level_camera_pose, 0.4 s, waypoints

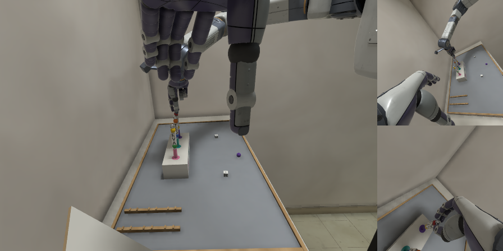R -64 220 686, 1 100 0, -21 0 98, 12, tips 15 33 124, 24 61 125, 6 60 125, -10 41 57, -22 42 51. L 15 45 197, -11 97 23, 39 26 -88, 96, tips 15 12 123, 21 -106 124, 4 -106 125, -13 -107 122, -28 -104 102. Base. Camera 408, -3 39 92, 100 7 0
R484555421501600500479500598012t500500500i500500500m500500500r500500500l500500500 L504511299489597523539526412096t500500500i500500500m500500500r500500500l500500500 B500500500

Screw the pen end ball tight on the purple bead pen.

R484555421501600500411501545020t500497500i500504500m500505500r500499507l500498505
